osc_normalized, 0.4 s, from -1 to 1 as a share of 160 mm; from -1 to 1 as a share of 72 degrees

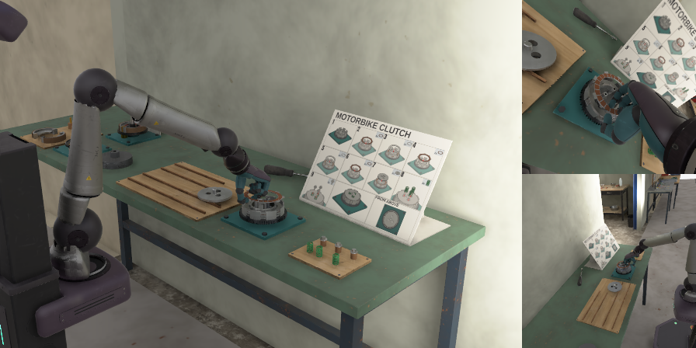R 523 -129 66, -1 0 -100, 100 0 -1, 5, tips 18 33 106, 18 60 108, 7 44 63, -10 43 56, -22 42 51. Base. Camera -635 -1314 787, 66 66 -36, 70 -71 0

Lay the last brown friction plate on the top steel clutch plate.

[0.001, -0.002, -0.110, 0.000, 0.008, 0.001, 1.00, -0.007, -0.007, -0.001, 0.000, -0.003, -0.008, 0.000, 0.000, 0.000, 0.000, 0.000, 0.000, 0.000, 0.000, 0.000, 0.000, 0.000, 0.000]
